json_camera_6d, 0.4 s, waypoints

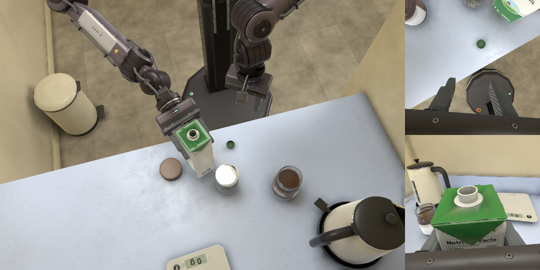R -12 31 864, 55 83 -13, -83 53 -17, 66. L 121 -90 927, 4 49 87, -92 -31 22, 53. Camera 1001, -7 -41 -91
{"right": {"position": [-0.012, 0.031, 0.864], "rotation": [0.070, -0.200, -0.977, -0.832, 0.528, -0.168], "gripper": 0.066}, "left": {"position": [0.121, -0.090, 0.927], "rotation": [-0.378, 0.816, -0.436, -0.925, -0.313, 0.216], "gripper": 0.053}}

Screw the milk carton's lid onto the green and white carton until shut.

{"right": {"position": [-0.012, 0.030, 0.862], "rotation": [0.070, -0.203, -0.977, -0.832, 0.528, -0.170], "gripper": 0.063}, "left": {"position": [0.120, -0.088, 0.938], "rotation": [-0.580, 0.688, -0.437, -0.814, -0.468, 0.344], "gripper": 0.053}}
